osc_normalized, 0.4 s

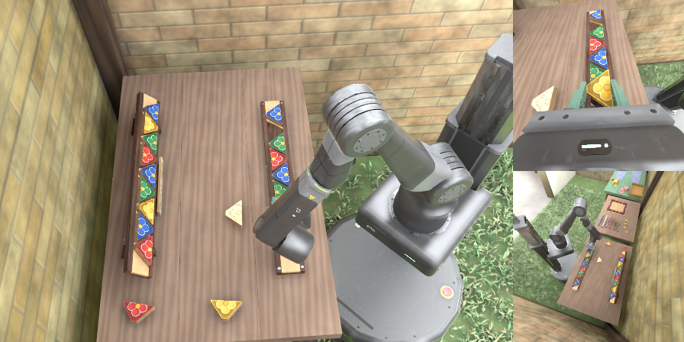R 303 -280 66, -56 -60 -57, -73 69 0, 43. Base. Camera 845 130 1264, -39 -37 -84, -68 73 0

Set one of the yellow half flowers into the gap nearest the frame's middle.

[0.018, 0.037, -0.036, -0.004, 0.002, 0.004, 0.40, 0.000, 0.000, 0.000]
